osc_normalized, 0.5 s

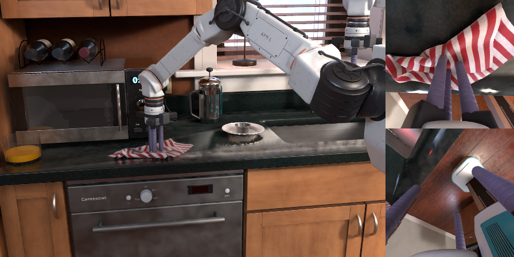R 435 15 1181, 0 0 -100, 0 -100 0, 116. L 612 629 930, 1 1 -100, 26 -97 -1, 24. Camera -760 669 1401, 95 -12 -28, -13 -99 -2

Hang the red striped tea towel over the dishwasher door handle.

[-0.001, -0.003, 0.000, 0.000, 0.000, -0.001, -1.00, -0.040, 0.014, 0.072, -0.020, 0.017, -0.003, -0.43]
